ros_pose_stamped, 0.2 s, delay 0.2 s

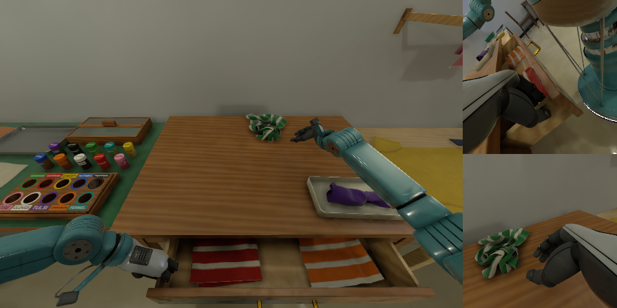R 736 -261 896, 49 58 -64, 76 -65 -1, 26, tips 15 26 124, 21 67 125, 4 67 126. L 296 185 769, -1 -1 -100, 0 100 -1, 4, tips 17 -38 124, 23 -57 125, 4 -58 124. Base. Head 0 42. Camera 177 0 1308, 74 0 -67, 0 -100 0
right_pose: {position: {x: 0.7359, y: -0.2614, z: 0.8957}, orientation: {x: -0.823, y: -0.379, z: -0.382, w: 0.179}}
right_gripper: {position: 0.0259}
right_thumb: {thumb_x: 0.0147, thumb_y: 0.0262, thumb_z: 0.1243}
right_index: {index_x: 0.0210, index_y: 0.0670, index_z: 0.1250}
right_middle: {middle_x: 0.0042, middle_y: 0.0673, middle_z: 0.1255}
left_pose: {position: {x: 0.2961, y: 0.1850, z: 0.7693}, orientation: {x: -0.002, y: -1.000, z: 0.003, w: 0.004}}
left_gripper: {position: 0.0045}
left_thumb: {thumb_x: 0.0168, thumb_y: -0.0378, thumb_z: 0.1236}
left_index: {index_x: 0.0226, index_y: -0.0569, index_z: 0.1255}
left_middle: {middle_x: 0.0041, middle_y: -0.0576, middle_z: 0.1244}
base: {forward: 0.0000, left: 0.0000, turn_left: 0.000}
head: {pan: 0.001, tilt: 0.734}

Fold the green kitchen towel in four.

right_pose: {position: {x: 0.7352, y: -0.2616, z: 0.8961}, orientation: {x: -0.823, y: -0.379, z: -0.382, w: 0.179}}
right_gripper: {position: 0.0256}
right_thumb: {thumb_x: 0.0149, thumb_y: 0.0262, thumb_z: 0.1243}
left_pose: {position: {x: 0.2974, y: 0.1848, z: 0.7697}, orientation: {x: -0.002, y: -1.000, z: 0.003, w: 0.002}}
left_gripper: {position: 0.0000}
left_thumb: {thumb_x: 0.0176, thumb_y: -0.0580, thumb_z: 0.1150}
left_index: {index_x: 0.0203, index_y: -0.0410, index_z: 0.1188}
left_middle: {middle_x: 0.0043, middle_y: -0.0527, middle_z: 0.1221}
base: {forward: 0.0284, left: -0.0002, turn_left: 0.000}
